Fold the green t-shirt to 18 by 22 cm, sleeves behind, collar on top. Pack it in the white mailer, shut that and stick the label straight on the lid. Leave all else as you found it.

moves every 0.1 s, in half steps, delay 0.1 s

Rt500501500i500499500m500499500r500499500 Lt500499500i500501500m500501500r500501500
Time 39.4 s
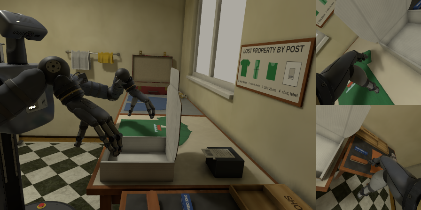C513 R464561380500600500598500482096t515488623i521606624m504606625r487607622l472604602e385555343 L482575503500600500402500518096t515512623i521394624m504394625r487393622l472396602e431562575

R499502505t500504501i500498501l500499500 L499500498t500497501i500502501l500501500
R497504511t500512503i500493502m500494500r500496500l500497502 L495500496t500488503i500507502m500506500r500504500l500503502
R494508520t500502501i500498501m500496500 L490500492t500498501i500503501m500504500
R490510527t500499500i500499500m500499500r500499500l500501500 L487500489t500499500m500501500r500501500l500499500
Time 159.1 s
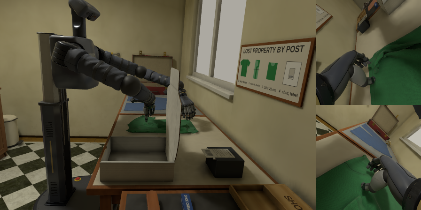C513 R486603587499597524497476597052t515514625i521580625m504580625r488581622l473583609e472534480 L550592567517598495472510596045t515483625i521423625m504423625r488423622l473421609e471530631

L502496546502504503500t500499500i500501500m500501500r500501500l500501500
L502498546502502503500t500495500i500503500m500502500
L501498541501502502500t500502500i500499500m500501500
L501498532i500499500
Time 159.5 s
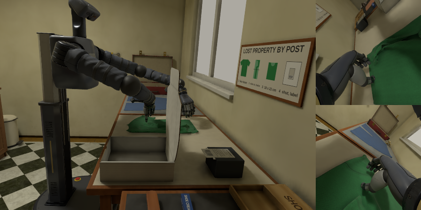C513 R486603587499597524497476597052t515514625i521580625m504580625r488581622l473583609e472534480 L550592577515599496475507597039t515479624i521426625m504425625r488424622l473422609e470529634

L500500523500502500500i500499500
L501500513
hold
hold
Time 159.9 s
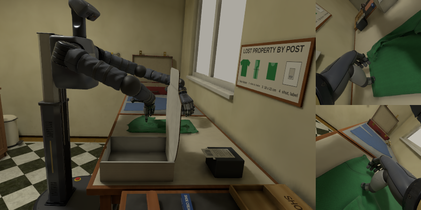C513 R486603587499597524497476597052t515514625i521580625m504580625r488581622l473583609e472534480 L550592581515599496476508597042t515482624i521424625m504425625r488424622l473422609e469529636

hold
R499496505i500499500m500499500r500499500l500499500 L499500505t500497500i500502500m500501500r500501500l500501500
R497492511497500499500r500497500l500497500 L499500514t501492499i500504499m500502499r500502500l500502500
R494488518495500499500t500508499i500496499m500498499 L500500523501498497500t500496500i500502500m500501500
R494486525493500500500t500503500i500497500m500497500r500497500l500497500 L500502531t501490498i500505499m500503499r500503500l500503500
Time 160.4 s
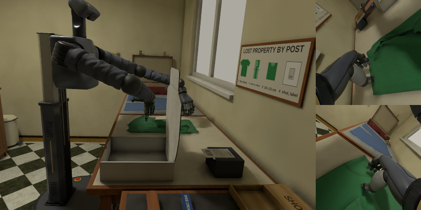C513 R485601589500598522497478598048t515515624i521579625m504579625r488579622l473580609e473532482 L550592584516599497476507597035t515477624i521427625m504426625r488425622l472424609e468529638

R493486530490500499500t500507499i500496500r500497500l500497500 L499504533499498498500t500499500i500501500m500500501
R492488533490500499500t501517497i500491499m500494499r500496500l500497500 L500506531499498498500t500492499i500504500m500502500r500502500l500502500
R490494538491500501500t500501500i500499500m500499500e508478549 L499510526499498498500t499502501i500499501m500499501
R490498541493498500500t501509498i500494499m500496499r500497500l500497500 L501512521t500495500i500503500m500502500r500502500l500502500
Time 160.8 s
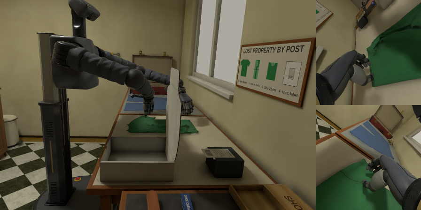C513 R484599596499599515497485599030t516528623i521571625m504574625r488575622l473577609e476526492 L550593591518598496474508596027t515471623i521430625m504427625r488428622l472426609e466530641

R489498544492498498500t499494502i500501501m500498501 L500512516502498499500t500506501i500499500m500502500
R489498544493500500500t500503500i500498500m500499500r500497500l500497500e496504551 L501514513502496499500t500504501i500501500m500503500r500502500l500502500
R490500541493498500500t501513497i500494499m500497499e490518541 L500518512501498497500
R491502536495498499500t500501500i500499500m500499500r500498500l500498500e488524535 L500520512i500499500m500499500r500501500
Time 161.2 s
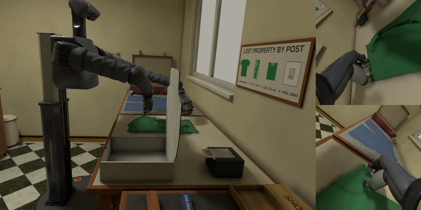C513 R482599604499600510496490599030t515527624i521571625m504573625r488572622l473574609e476526500 L551596594518598497473508596030t515475624i521431625m504430625r488430622l472428609e466531642

R492504526497498499500t500502500i500498500m500498500e489522525 L501524509i500501500m500501500
R494508518497498499500t499490502i500503501m500499501e490522518 L501526506
R497520511497498499500e486532515 L500528504i500501500
R497528507497498499500e483540510 L500528504
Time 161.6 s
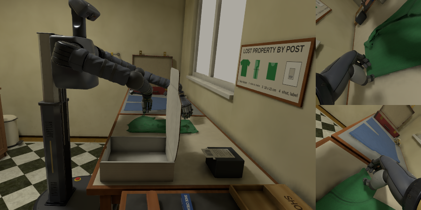C513 R480601609500600507494493600027t515528624i521569625m504571625r488570622l473573609e473531506 L551601596519598497473508596030t515476625i521432625m504431625r488430622l472428609e465534640

R498528501e484536505 L501522502
R498520501e488526503 L500516500
R498510501 L500508500
hold
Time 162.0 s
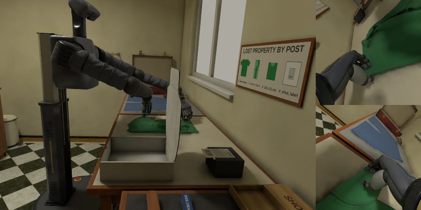C513 R480606610500600506493494600031t515524624i521570625m504570625r488570622l473573609e470538508 L551606596519598497473508596030t515476625i521432625m504431625r488430622l472428609e465536638

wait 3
R500502500 L500502500
R500506500 L500504500
R500508500
R500508500 L500502500
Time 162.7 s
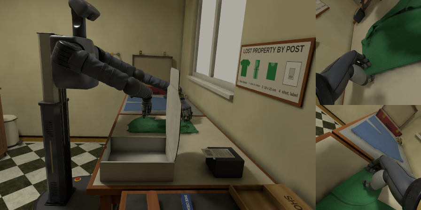C513 R480607610500600506493494600031t515524624i521570625m504570625r488570622l473573609e469539508 L551606596519598497473508596030t515476625i521432625m504431625r488430622l472428609e465537637

hold
L502504499
hold
Rt500500501 L500504500
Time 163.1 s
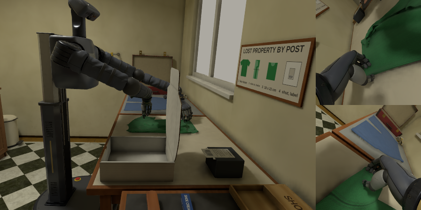C513 R480607610500600506493494600031t515524624i521570625m504570625r488570622l473573609e469539509 L551607596519598497473508596030t515476625i521432625m504431625r488430622l472428609e466537636

L500506500t500499500
R499506498
Rt501500500
R502506499 L503506501
hold
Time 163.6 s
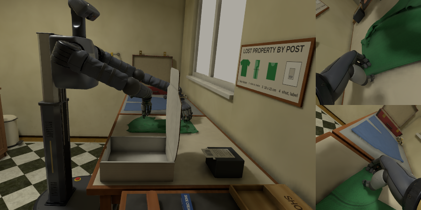C513 R480607610500600505493495600031t514524625i521570625m504570625r488570622l473573609e469539508 L551607596519598497473508596030t515476625i521432625m504431625r488430622l472428609e466537636

hold
L500508500
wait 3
R500506500498500501500 L500508500501498502500t499498499
R500508500496500500500t501501500i500498500m500498500r500498500l500498500 L500506500503498501500t500497499i500501500m500502500r500502500l500502500
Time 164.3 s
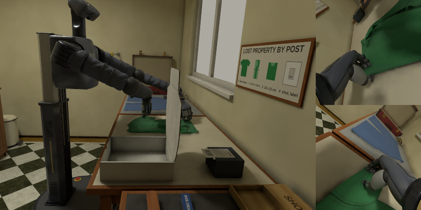C513 R480607610500600506493494600031t515524624i521570625m504570625r488570622l473573609e469539508 L551607596519598497473508596030t515476625i521432625m504431625r488430622l472428609e466537636

Rt501507498i500496499r500494500l500494500 L502506499503500501500t501492498i500503499r500506500l500506500
R500508496t502518496i500491498m500495499 Lt502483496i500508498m500504499
R500508493t503529490i499486496m500493497 L501506497t503472491i500514496m500507498
R500506493t504533485i499482494m500490496r500498500l500498500 L501504497t504468485i499518494m500509496r500502500l500502500
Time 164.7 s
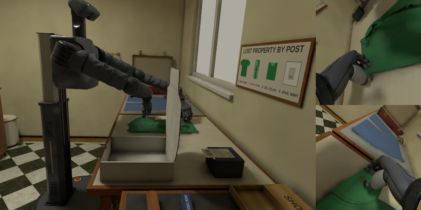C513 R480607610500600503493497600015t516535622i521563624m504567624r488565622l472567609e469539509 L551607596518598499472506596013t516463621i521437624m504434625r488436622l472434610e466537635

R501504495t503523488i500486495m500491497r500497500l500497500 L501504497t502480491i499513496m500508497r500503500l500503500
R501504495t503517492i500487496m500494499r500496500l500496500 L502504499t503481490i499515495m500507498r500503500l500504500
R501506495t503516492i499485495m500495500r500496500l500496500 L502506499t503481490i500516495r500503500
R500508493t503517491i499484494m500495499r500496500l500496500 L502506496t503479489i500517494m501507498r500503500l500503500
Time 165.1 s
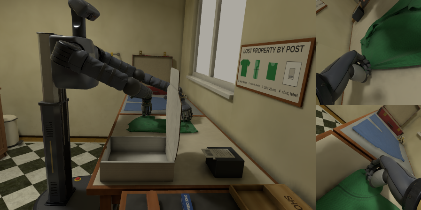C513 R480607609500600504493496600000t516548618i521560623m504559622r488562622l472564609e469539508 L552607595519598499472506596000t516454619i520440624m504440623r488439622l472437610e466537635

R500508493t503516492i499483494m500494499r500496500l500496500 Lr500504500l500503500
R502510492t503517491 L502508496i499518494m500507498l500503500
R502510492t503519490i499481493m500493498r500498500l500498500 L502508496t503477488i499519493m500508498
R503510489t504520489i500480492r500498500l500498500 L502508496t503476487i499520492m500508497r500502500l500502500
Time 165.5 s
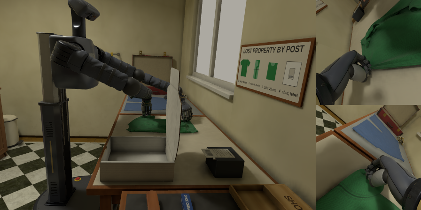C513 R480607608500600505493495600000t516549618i520560624m504557624r488557622l472559609e470539507 L552607595519598499472506596000t516454620i520440625m504442624r488443622l472441610e467537634

Rt504521488i500479492m501493497r500498500 L502508496t504474486i500521492m500509497r500502500l500502500
R504510491t504521488i500478492m501492497l500498500 L502508496m500509496r500502500l500502500
R503510489t504522488r500498500 Lt503474485i499522491r500502500l501502500
R503512489i499478491m500491496l500498500 L498510497t502473484m501511495r500503500l501502500
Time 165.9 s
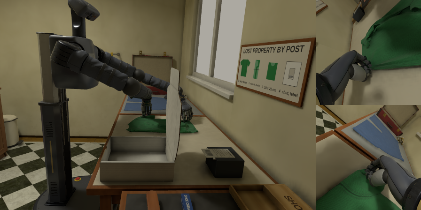C513 R480607607500600505493495600000t516550619i522559625m504557624r488555622l472557609e470539505 L552607594519598499472507596000t518454621i525442625m503442625r488445622l472443610e467537634

R502512492t503522487i496479491m500490496r500498500 Lt502472484l500502500
R501510495r500498500l500498500 L502510499i497522490
Rt504521487i493489495m501488495r500498500
Rt505519488i495493497l500498500 L500510500l500501500
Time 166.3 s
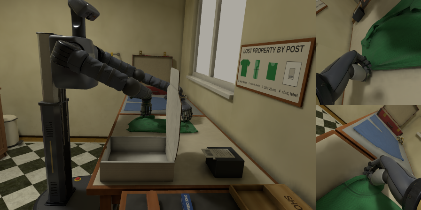C513 R480607606500600505493496600000t515554618i525546621m503558625r488553622l472555609e470539505 L552607594519598499472507596000t518453621i524441625m503444624r488448622l472445610e467537634

Rt503509495m501494498r500498500 Li490518492m501508496r500501500
R502506499i497493497 Ll500501500
Rt504509495i498492496l501499500 L499508503i491518492
R504508500i498490495m501494498r500499500 Li496521491m501509496
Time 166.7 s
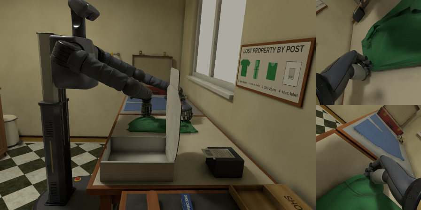C513 R480608606500600504493496600000t513563613i520545621m503551622r488551622l472553609e470539505 L552607593519598499472506596000t513449619i523442625m504445624r488449622l472446610e467537634

Ri500490495l500499500 Lt507477486i499523490
hold
Rl500499500 Li502525489
R501508497t505509494 Lt506476486
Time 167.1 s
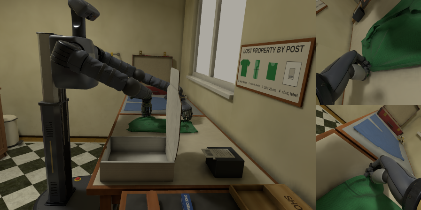C513 R480608606500600504493496600000t514564613i521544621m504550622r488550622l472552609e470539505 L552607594519598499472506596000t514449619i520440626m503444625r488449622l472447610e467537634

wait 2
R501504497 L500506500i499526489m501511495r500501500l500501500
R501500497e496508498 L500504500
R502490496e496512493 L499500498503500501500
R502482496501498502500e498508489 L496496498t505476485
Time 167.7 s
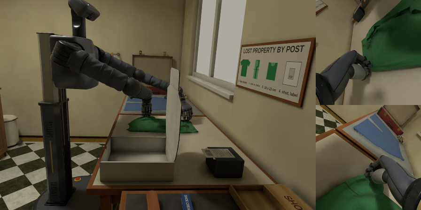C513 R480607606500600504493496600000t514564613i521545621m504551623r488550622l473551609e469541504 L552607594519598499472506596000t515449619i524441626m504445625r488450622l472447610e467536634

R501474495e500506488 L497492495503498501500l501501500
R500474496e497508488 L500488496504498500500t504480489i495521491m501509496
R499484498e496506493 Lt503487494i496517493m501507497
R499496498 Lt503494498i498514495m501504498
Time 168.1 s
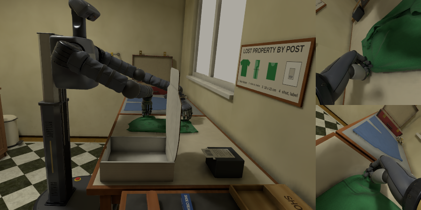C513 R480603605500600504492496600000t514564613i521545621m503551623r488550622l473551609e469542502 L552605593518598501471504596000t514449619i522441626m504445625r488450622l473448610e467535636

R502500499
Lr500501500
Lm500505498
hold
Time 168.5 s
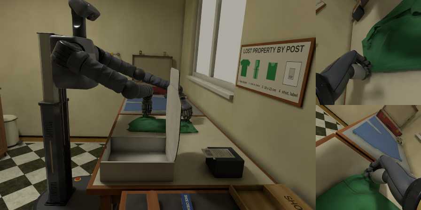C513 R480602605499600504492496600000t514564613i521545621m503551623r488550622l473551609e469542502 L552605593519598502471504596000t514449620i522441627m504445625r488450622l473448610e467535636

Rt505506496i499492496m501494497l500501500
Rt503493504i500501500m501499499r500504500l500504500
R501498502t502475510i501512503m500507501r500508500l500507500
Rt501469512i501516505m500510502r500508500l500509500
R501498502t501467511i500517504m500511502r500510500l500510500
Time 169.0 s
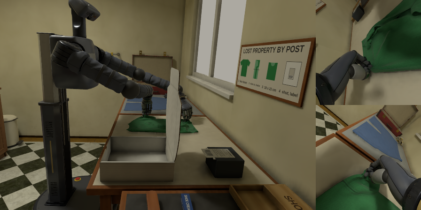C513 R481602605499600504492496600000t513563613i521546621m503552623r488553622l473555609e469542502 L552605593519598502471504596000t514449620i522441627m503445625r488451622l473448610e467535636

R501498502t501467511i500517504m500511502r500509500
R501498502t501467511i501517504m500511502l500506500
R501498502t500465512i501519505m500511502r500506500l500507500
R501498502t501466512m500512503l500505500
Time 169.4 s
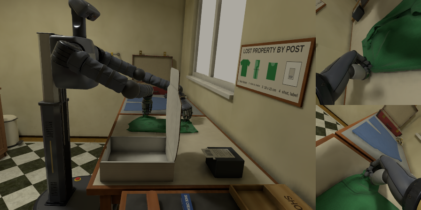C513 R481602605499600504492496600000t513560612i521547620m503556623r488565622l473565609e469542503 L552605593519598502471504596000t514449620i522441627m503445625r488451622l473448610e467535636

R501496502t501464511i501523505m500512502r500506500l500506500
Rt501467511i501520505r500502500l500502500
R501498502t503475505i499518502m501511501r500507500l500507500
R499498503499502498500r500505500
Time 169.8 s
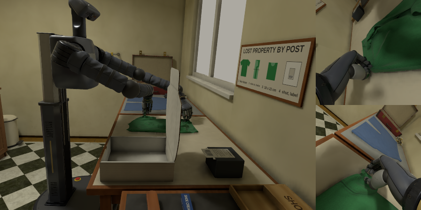C513 R481601605499600504492496600024t514529624i522567625m503568625r488571622l472572609e469541503 L552605593519598502471504596000t514449620i522441627m503445625r488451622l473448610e467535636

Rl500504500
R500500500500500500500i500501500
Rt500499500
hold
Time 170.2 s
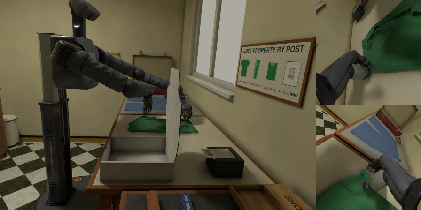C513 R481601606500600504493496600041t515519625i521575625m504575625r488575622l472578609e469541503 L552605593519598502471504596000t514449620i522441627m503445625r488451622l473448610e467535636

R502500499
R503502498
R509504495t500504500i500499500m500499500r500499500l500498500
R512506493t500508499i500496500m500498500
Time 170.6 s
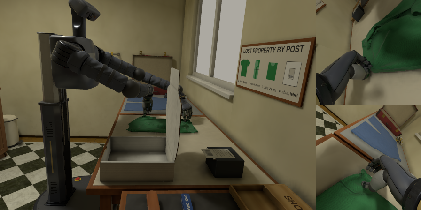C513 R482601605500600504493496600041t515519625i521575625m504575625r488575622l472577609e469541503 L552605593519598502471504596000t514449620i522441627m503445625r488451622l473448610e467535636

R512508493t500504500i500498500m500499500r500498500l500498500
R512510493t500499500m500498500
R510512494m500499500
R508514498498500501500
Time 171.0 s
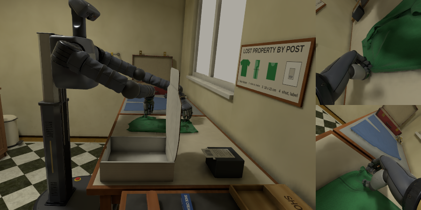C513 R484603604500600504493496600034t515524624i521572625m504573625r488574622l472575609e469542503 L552605593519598502471504596000t514449620i522441627m503445625r488451622l473448610e467535636

R504514500
R500510500
R502506499
hold
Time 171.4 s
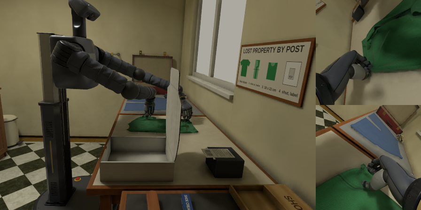C513 R485606604499600503493497600036t515522624i521573625m504573625r488573622l472575609e468543504 L552605593519598502471504596000t514449620i522441627m503445625r488451622l473448610e467535636

R500500500
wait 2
R497502499
R499506498
R500508500
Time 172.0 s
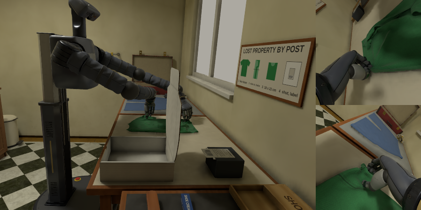C513 R485606603499600503493497600036t515522624i521573625m504573625r488573622l472575609e468544504 L552605593519598502471504596000t514449620i522441627m503445625r488451622l473448610e467535636

R500508500
R500510500
hold
hold
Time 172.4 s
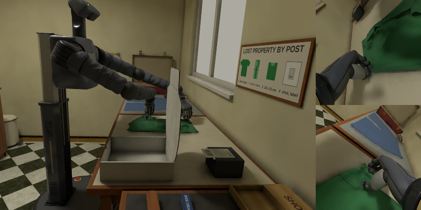C513 R485607604499600503493497600037t515521624i521573625m504573625r488573622l472575609e468544504 L552605593519598502471504596000t514449620i522441627m503445625r488451622l473448610e467535636

hold
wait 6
R501508497t500504500i500498500m500499500r500494500l500494500
Rt501513498i500493499m500496499
Rt502521495i500489498m500494499r500495500
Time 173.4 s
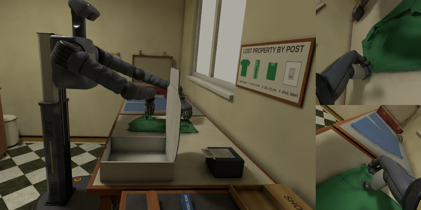C513 R485607604499600503493497600035t515522624i521571625m504572625r488570622l472572609e468544504 L552605593519598502471504596000t514449620i522441627m503445625r488451622l473448610e467535636

Rt502521495i500490498m500494499r500497500l500497500
Ri500492498m500494499r500496500l500496500
R501506497t500502500i500497500r500495500l500495500
R500508496t499496502i500499501m500498501r500495500l500495500
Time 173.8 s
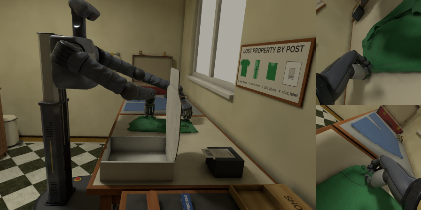C513 R485607604499600503493497600005t517542620i521561623m504564624r488565622l472567609e467544504 L552605593519598502471504596000t514449620i522441627m503445625r488451622l473448610e467535636

R500506496500500500500t499494502i500501501r500496500
Rt499494502r500497500l500497500
R501508497t499495502
R501510497t499495502i500502501
Rt499493502i500503501m500502501r500503500l500503500
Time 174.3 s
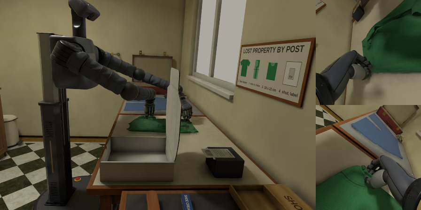C513 R485607604500600504493496600010t516537622i521561624m504563624r488560622l472562609e467544504 L552605593519598502471504596000t514449620i522441627m503445625r488451622l473448610e467535636

R501510495t499491502i500506501m500504501r500507500l500507500
Rt499490502r500507500l500507500
Rt500489502i500506501m500504501r500505500
R501510497t500489502i500505501
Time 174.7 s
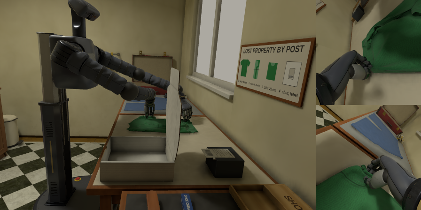C513 R485607603500600504493496600016t515534623i521565625m504565625r488566622l472568609e467544504 L552605593519598502471504596000t514449620i522441627m503445625r488451622l473448610e467535636

Rt500491502i500502501m500501501r500499500l500499500
R501510495t500495502m500501501r500496500l500496500
Rt500504500i500497500m500499500r500495500l501495500
Rt501511497i500493498m500497499r500496500
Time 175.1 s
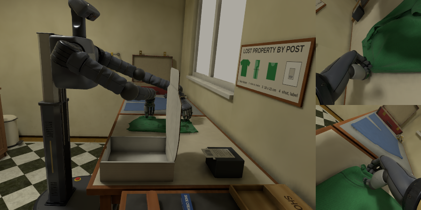C513 R485607604500600504493496600021t515531624i521567626m504566625r488565622l472566609e467544504 L552605593519598502471504596000t514449620i522441627m503445625r488451622l473448610e467535636

Rt502518494i500489497m500494498r500497500l500498500
Rt502517494i500490497m500494498l500498500
Rr500498500
R500508496t501509497i500493498m500497500r500498500l500498500
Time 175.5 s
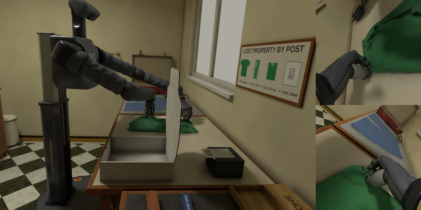C513 R486607603500600504493496600001t516544620i521560624m504561623r488561622l472563609e467544503 L552605593519598502471504596000t514449620i522441627m503445625r488451622l473448610e467535636

hold
R500510496t501510496m500497499r500498500l500498500
Ri499491498m500496499r500498500l500498500
R500510496
Rt501510496
Rt501511495i500491497r500499500l500499500
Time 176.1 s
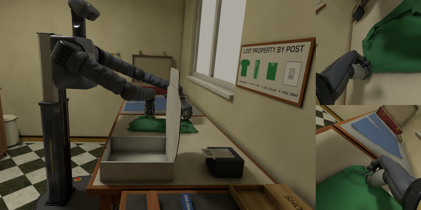C513 R485607603500600504493496600000t516544621i520560624m504559624r488557622l472559609e467544503 L552605593519598502471504596000t514449620i522441627m503445625r488451622l473448610e467535636

R501510495t501512495i500490497m501497499
R500510493r500499500l500499500
R500512493
Rm500496499r500499500l500499500
R500510493t501512495
hold
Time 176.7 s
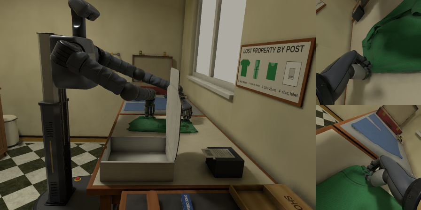C513 R485607603500600505493495600000t516544621i521560625m504559624r488556622l472558609e467545503 L552605593519598502471504596000t514449620i522441627m503445625r488451622l473448610e467535636

R501512495i500489497r500499500
Rl500499500
Rt501513495
Ri499489496m500496498
Rm500495498r500499500
hold
Ri500488496
Rt501514494l500499500
hold
R501510495 L500500500
R500506493 L500498500
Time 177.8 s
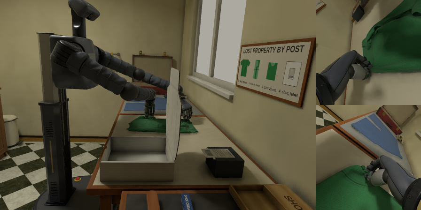C513 R486607603500600505493495600000t517544622i521560625m504558624r488555622l472556609e467545502 L552605593519598502471504596000t514449620i522441627m503445625r488451622l473448610e467535636

R500498493 L502494499502500499500
R499490491 L500492496
R498482489500500500500r500499500 L499490494503500501500
R498478489503500501500 L499488494504500500500
